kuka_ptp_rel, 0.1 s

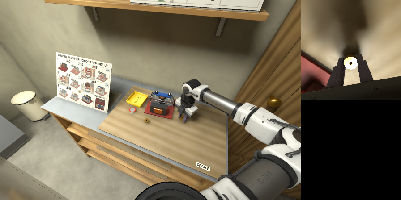R joints 48 93 -99 105 -89 80 -94, 732 34 872, 0 1 -100, -50 -87 0, 25. Torso joints 661. Base. Head 23 44. Camera 246 31 1456, 66 27 -70, 38 -92 0

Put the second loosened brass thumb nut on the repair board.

PTP_REL {A1 -0.12, A2 -0.15, A3 -0.13, A4 -0.17, A5 -0.03, A6 -0.11, A7 0.19}
GRIP(0.0)
